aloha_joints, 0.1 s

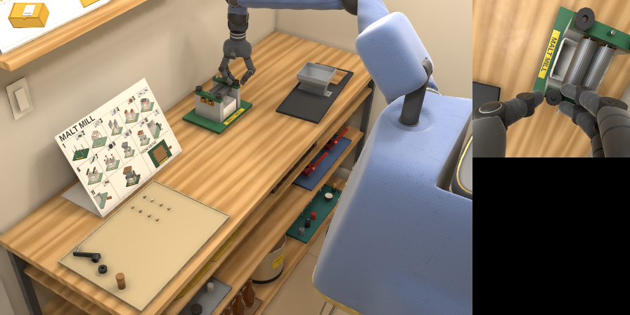R joints 108 53 -118 72 -80 15 93, 854 -611 148, 0 1 -100, 97 25 1, 25, tips 0 -23 176, 15 24 178, -15 24 178. Torso joints 667. Base. Camera -146 1031 1297, 41 -67 -63, -85 -53 1
[1.889, 0.920, -2.065, 1.255, -1.393, 0.255, 1.629, 0.16, 0.000, -0.023, 0.176, 0.015, 0.024, 0.178, -0.015, 0.024, 0.178, 0.667, 0.000, 0.000, 0.000]

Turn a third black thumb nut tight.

[1.917, 0.909, -2.125, 1.258, -1.362, 0.284, 1.221, 0.17, 0.000, -0.025, 0.176, 0.015, 0.024, 0.178, -0.015, 0.024, 0.178, 0.668, 0.000, 0.000, 0.000]
